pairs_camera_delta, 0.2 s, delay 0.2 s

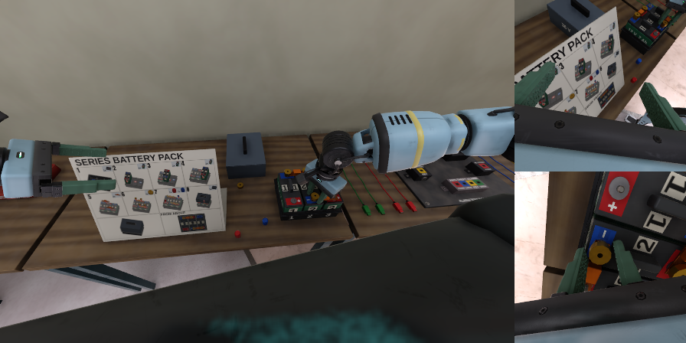R 195 81 578, 0 65 76, -58 -62 53, 34. L -339 -9 378, 64 -1 77, 62 60 -51, 110. Base. Camera 613, 0 -66 -75

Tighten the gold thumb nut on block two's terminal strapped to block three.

R: position x=+0 y=+0 z=+0 rotation rx=-0.5 ry=+8.1 rz=+10.0 grip=-34 | L: position x=+0 y=+0 z=-1 | base forward=+0 left=+0 turn_left=+0.0
